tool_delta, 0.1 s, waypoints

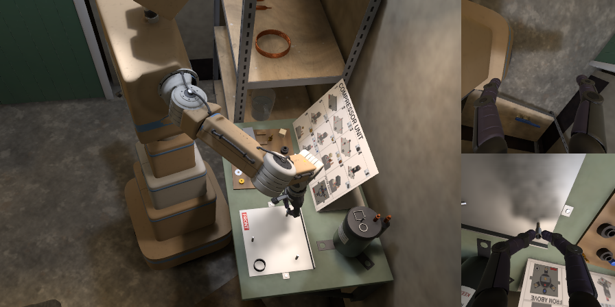R 259 1314 624, 0 100 0, -37 0 93, 7, tips 0 -11 146, 0 12 146. L -424 1562 1297, -16 99 5, -65 -14 75, 126, tips 0 75 146, 0 -74 147. Base. Camera 2181, 3 84 55, 100 -4 0

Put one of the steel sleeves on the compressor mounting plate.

R500500501500500500493t500507496i500488495 L500500500500500500500 B500500500
